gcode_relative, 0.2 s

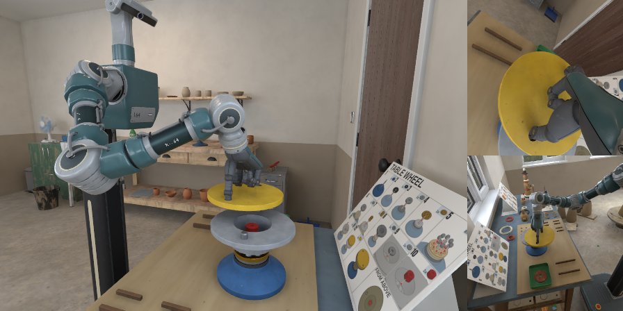R 542 -190 195, 0 -18 -98, 20 96 -18, 70, tips 18 9 125, 21 42 64, 3 145 98, -9 38 59, -21 37 55. Base. Camera 701 -738 400, -29 94 -17, 95 30 1

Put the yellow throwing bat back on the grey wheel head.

G91 G1 X18.7 Y-27.3 Z-2.1 A0.0 B-0.1 C7.3 S54.8
